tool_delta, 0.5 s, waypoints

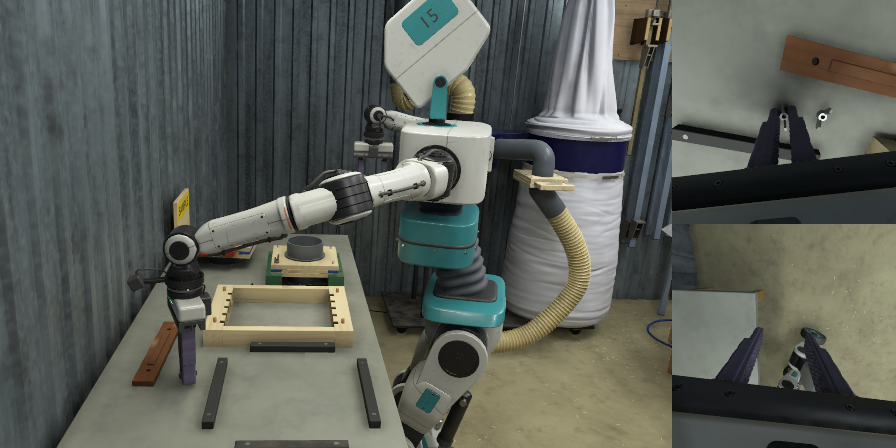R 137 439 1997, 0 100 0, 100 0 -5, 60. L -258 593 1021, 0 100 0, -41 0 91, 13. Base. Camera 608, 1 27 96, 100 -4 0

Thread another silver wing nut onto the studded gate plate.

R500500500500500500500 L455536426500500525487 B500500500
